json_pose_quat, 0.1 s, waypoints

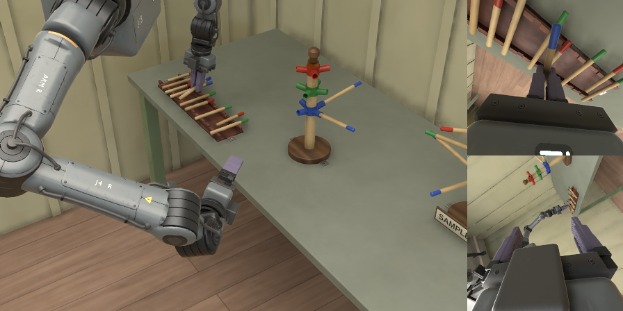R 309 -308 332, 11 98 -18, -33 -14 -93, 94. L 78 477 88, -15 -9 -98, 90 -43 -10, 10. Base. Camera 494 -1316 1156, -13 79 -59, 99 14 -3
{"right": {"position": [0.309, -0.308, 0.332], "rotation": [0.637, -0.750, 0.165, 0.068], "gripper": 0.094}, "left": {"position": [0.078, 0.477, 0.088], "rotation": [0.002, -0.840, -0.535, 0.089], "gripper": 0.010}, "base": [0.000, 0.000, 0.000]}

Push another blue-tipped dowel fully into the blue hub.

{"right": {"position": [0.309, -0.307, 0.332]}, "left": {"position": [0.114, 0.421, 0.113], "rotation": [0.005, -0.684, -0.715, 0.146], "gripper": 0.000}, "base": [0.000, 0.000, 0.001]}
